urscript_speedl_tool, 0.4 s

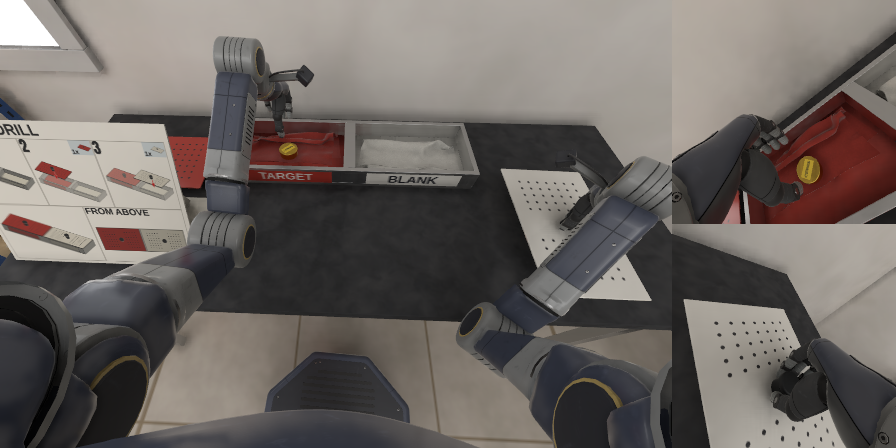R 497 492 319, 1 100 0, 78 0 63, 19, tips 15 30 124, 21 64 125, 4 64 125, -13 59 122, -28 61 109. L -131 449 586, 1 100 -1, -9 0 -100, 58, tips 15 -11 124, 21 -83 126, 4 -84 125, -13 -84 122, -27 -86 109. Base. Head 5 57. Camera 572, 0 84 54, 100 0 0

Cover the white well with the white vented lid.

speedl(in_tool([0.163, -0.028, -0.068, 0.00, 0.02, -0.55]), a=5) # right
rq_move(244) # right
set_thumb([0.000, 0.005, 0.000]) # right
set_index([-0.001, -0.005, -0.002]) # right
set_middle([-0.001, -0.005, 0.000]) # right
set_ring([0.000, -0.003, 0.000]) # right
set_little([0.000, -0.002, 0.000]) # right
speedl(in_tool([0.000, 0.000, 0.000, 0.00, 0.00, 0.00]), a=5) # left
rq_move(101) # left
set_thumb([0.000, 0.000, 0.000]) # left
set_index([0.000, 0.000, 0.000]) # left
set_middle([0.000, 0.000, 0.000]) # left
set_ring([0.000, 0.000, 0.000]) # left
set_little([0.000, 0.000, 0.000]) # left
set_base([0.000, 0.000, 0.000])
set_head([0.00, 0.00])
